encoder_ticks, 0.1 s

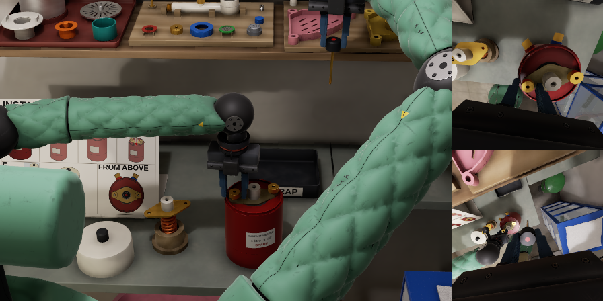R joints -45 142 51 74 -55 93 -155, 879 -375 526, 0 1 -100, 0 -100 -1, 30. L joints 92 10 -90 88 -89 90 -102, 767 -179 192, 0 0 -100, 0 -100 0, 34. Torso joints 643. Camera -481 -396 1182, 81 15 -57, 17 -98 -2
1540,3665,2633,2886,1417,3108,283,30,3092,2166,1020,3048,1035,3069,882,34,643

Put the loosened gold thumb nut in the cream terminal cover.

1540,3665,2633,2886,1417,3108,283,0,3089,2166,1022,3047,1032,3071,569,34,643
